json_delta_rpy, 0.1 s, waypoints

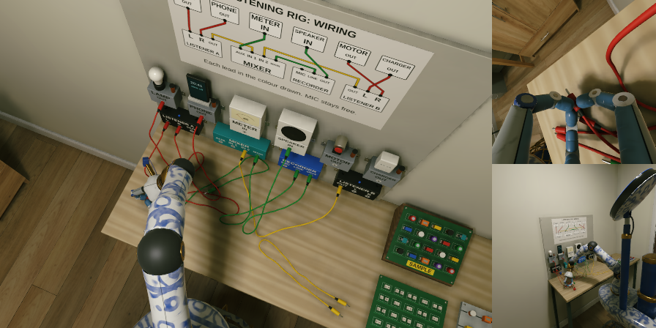R 442 338 28, -27 50 -82, 40 -72 -57, 7, tips 0 -9 128, 12 6 131, -12 3 130. Base. Camera 199 -93 1282, 35 13 -93, 38 -92 1

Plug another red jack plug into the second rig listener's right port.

{"arm": {"position": {"x": -0.9, "y": -0.3, "z": 38.4}, "rotation": {"roll": -0.6, "pitch": -0.1, "yaw": -0.5}, "grip": 0.00, "thumb": {"thumb_x": 0.0, "thumb_y": 0.8, "thumb_z": 0.8}, "index": {"index_x": -13.9, "index_y": -4.2, "index_z": -11.0}, "middle": {"middle_x": 14.5, "middle_y": -0.4, "middle_z": -9.9}}, "base": {"forward": 0.0, "left": -0.1, "turn_left": 0.0}}
